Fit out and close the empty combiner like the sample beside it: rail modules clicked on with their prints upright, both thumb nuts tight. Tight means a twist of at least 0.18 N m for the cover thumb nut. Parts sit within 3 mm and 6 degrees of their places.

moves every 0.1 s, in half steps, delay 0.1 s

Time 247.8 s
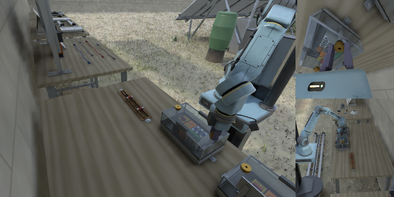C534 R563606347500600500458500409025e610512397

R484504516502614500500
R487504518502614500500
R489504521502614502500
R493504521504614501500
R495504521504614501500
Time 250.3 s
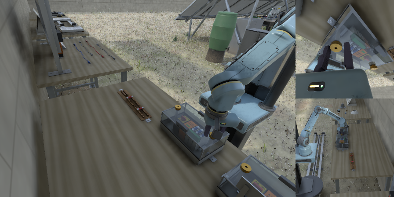C534 R559606350500600501403500474037e616516391

R508500485500392500500
R512498488500390500500
R512500490500392498500
R514500490500390498500
R515500494500394500500
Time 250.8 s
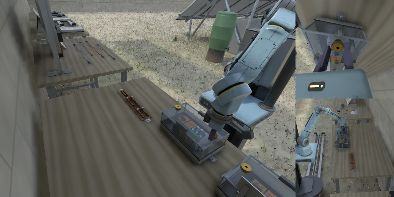C534 R561606347500600500462500407037e609512397

R518500499500392500500
R518498503500392498500
R516500504500394498500
R513500508500392500500
R512500512500392500500
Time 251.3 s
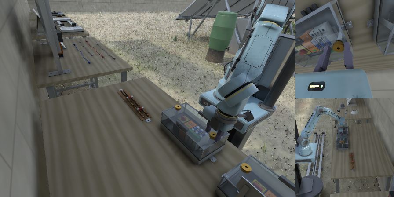C534 R566606347500600500558500419037e603509404

R510500514500390500500
R508498513500390500500e480490523
R502500514500392500500e478492523
R498500514500392500500e474496525
R492500513500404500500e473500522
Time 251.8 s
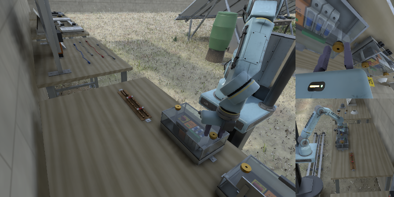C534 R567606351499600500600501507037e596507411

R493500509500424500481e478500515
R495500503500456498500
hold
hold
hold
